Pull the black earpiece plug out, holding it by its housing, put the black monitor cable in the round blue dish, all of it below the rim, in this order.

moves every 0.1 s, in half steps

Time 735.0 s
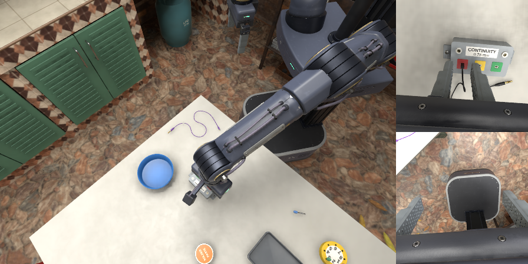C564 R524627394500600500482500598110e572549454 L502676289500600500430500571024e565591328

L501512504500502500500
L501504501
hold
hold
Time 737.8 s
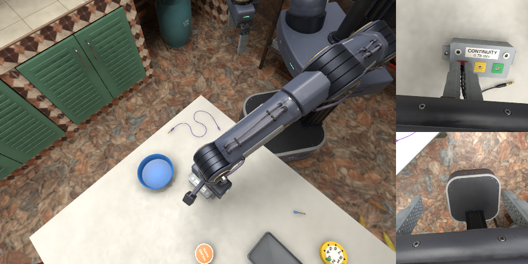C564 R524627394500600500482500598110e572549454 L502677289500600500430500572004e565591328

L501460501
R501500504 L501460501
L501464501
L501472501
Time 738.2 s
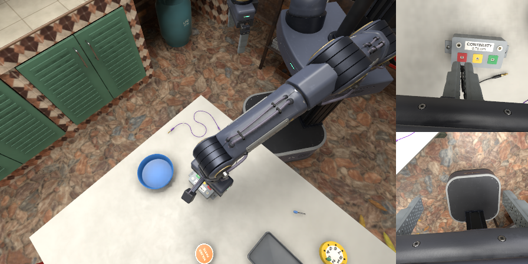C564 R524627394500600500482500598110e572549454 L502670289500600500430500572004e566588328

L501484501
L501492501
hold
hold
L503498503
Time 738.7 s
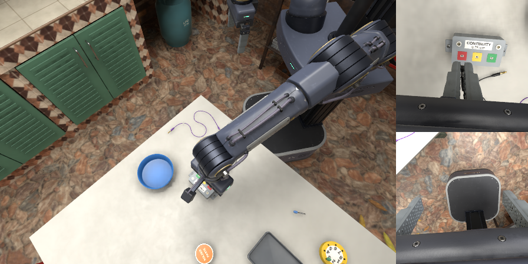C564 R524627394500600500482500598110e572549454 L502668289500600500430500572004e566587329

L503494503499500501500
L500472506494502508500
L494446508488504517500
L492418518486506521500
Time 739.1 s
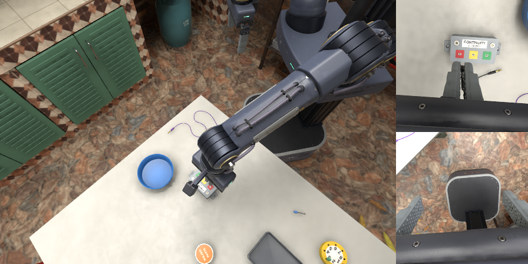C564 R524627394500600500482500598110e572549454 L501662290493600495432499573004e569581330

R503498503 L492402524488506519500
L489392532488506519500
L487392536485506519500
L487392539485506522500
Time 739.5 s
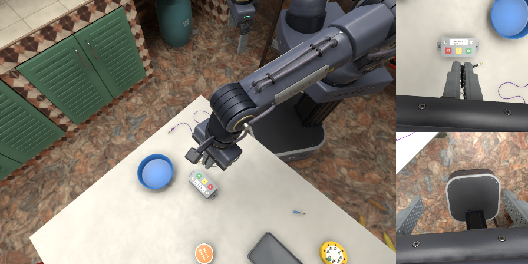C564 R524627394500600500482500598110e572549454 L499640296478596486436497576004e579565337

L486392540485506522500
L484390542484506523500
L486392543482508525500
L486392540482508528500
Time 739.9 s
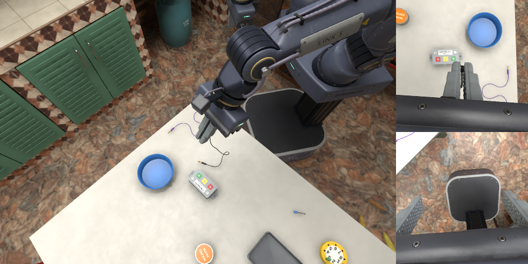C564 R524627395500600500482500598110e572549454 L495618304460589476440495580004e590554344

L487392536482508528500
L486390532482508528500
L489394526482508528500
L487402518482508528500
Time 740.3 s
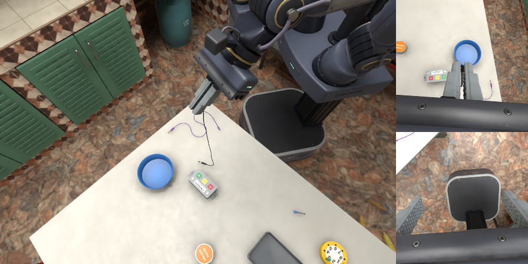C564 R524627394500600500482500598110e572549454 L493598309444577469445494584004e601547349

L484412509481508526500
L472418499482508525500
L458420493482508525500
L441422486484506523500
